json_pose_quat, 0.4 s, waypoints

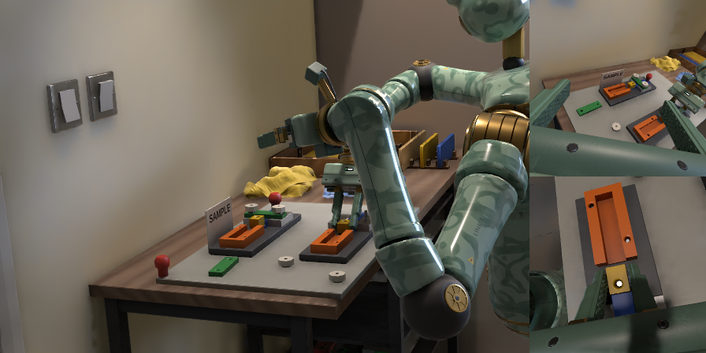R 446 2 902, 0 60 -80, 100 1 0, 27. L 423 294 1134, 76 -60 -27, -62 -78 0, 110. Base. Camera -116 1630 1394, 40 -89 -22, -92 -40 -7
{"right": {"position": [0.446, 0.002, 0.902], "rotation": [0.223, -0.669, -0.673, -0.224], "gripper": 0.027}, "left": {"position": [0.423, 0.294, 1.134], "rotation": [0.197, 0.752, -0.263, 0.571], "gripper": 0.110}, "base": [0.000, 0.000, 0.000]}

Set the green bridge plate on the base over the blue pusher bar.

{"right": {"position": [0.446, 0.002, 0.906], "rotation": [0.222, -0.669, -0.674, -0.223], "gripper": 0.042}, "left": {"position": [0.425, 0.293, 1.132], "rotation": [0.195, 0.760, -0.262, 0.562]}}
